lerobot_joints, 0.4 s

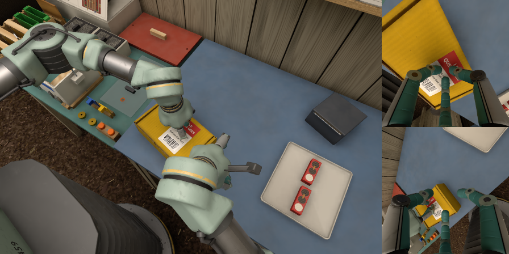R joints 63 45 -49 134 107 -129 -71, 482 -190 989, 51 13 -85, -84 -11 -53, 54, tips 0 -35 147, 30 17 146, -31 18 147. L joints 87 8 -93 84 -130 101 39, 530 -25 885, 10 -1 -99, 99 -11 10, 18, tips 0 17 147, 15 -8 146, -15 -8 146. Torso joints 342. Base. Camera 313 -292 1524, 32 34 -88, 65 -76 -5
{"right_j1.pos": 63.1, "right_j2.pos": 44.9, "right_j3.pos": -48.8, "right_j4.pos": 133.7, "right_j5.pos": 106.8, "right_j6.pos": -129.1, "right_j7.pos": -71.1, "right_grip.pos": 38, "right_thumb_x.pos": 0.0, "right_thumb_y.pos": -35.1, "right_thumb_z.pos": 146.6, "right_index_x.pos": 30.4, "right_index_y.pos": 17.4, "right_index_z.pos": 146.5, "right_middle_x.pos": -30.7, "right_middle_y.pos": 17.7, "right_middle_z.pos": 146.8, "left_j1.pos": 86.6, "left_j2.pos": 8.2, "left_j3.pos": -93.1, "left_j4.pos": 83.9, "left_j5.pos": -130.2, "left_j6.pos": 101.3, "left_j7.pos": 38.8, "left_grip.pos": 12, "left_thumb_x.pos": 0.0, "left_thumb_y.pos": 16.9, "left_thumb_z.pos": 146.7, "left_index_x.pos": 15.0, "left_index_y.pos": -8.0, "left_index_z.pos": 146.4, "left_middle_x.pos": -14.5, "left_middle_y.pos": -8.0, "left_middle_z.pos": 146.2, "t1.pos": 342.1, "forward.pos": 0.0, "left.pos": 0.0, "turn_left.pos": 0.0}

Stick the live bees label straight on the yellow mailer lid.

{"right_j1.pos": 63.9, "right_j2.pos": 45.7, "right_j3.pos": -48.4, "right_j4.pos": 132.3, "right_j5.pos": 109.2, "right_j6.pos": -129.0, "right_j7.pos": -72.2, "right_grip.pos": 38, "right_thumb_x.pos": 0.0, "right_thumb_y.pos": -35.3, "right_thumb_z.pos": 146.6, "right_index_x.pos": 30.7, "right_index_y.pos": 17.5, "right_index_z.pos": 146.4, "right_middle_x.pos": -30.5, "right_middle_y.pos": 17.5, "right_middle_z.pos": 146.8, "left_j1.pos": 86.7, "left_j2.pos": 10.6, "left_j3.pos": -93.0, "left_j4.pos": 93.7, "left_j5.pos": -131.7, "left_j6.pos": 102.9, "left_j7.pos": 45.4, "left_grip.pos": 13, "left_thumb_x.pos": 0.0, "left_thumb_y.pos": 17.0, "left_thumb_z.pos": 146.8, "left_index_x.pos": 14.8, "left_index_y.pos": -8.8, "left_index_z.pos": 147.0, "left_middle_x.pos": -14.5, "left_middle_y.pos": -9.1, "left_middle_z.pos": 147.0, "t1.pos": 342.8, "forward.pos": 0.1, "left.pos": -0.1, "turn_left.pos": 0.0}
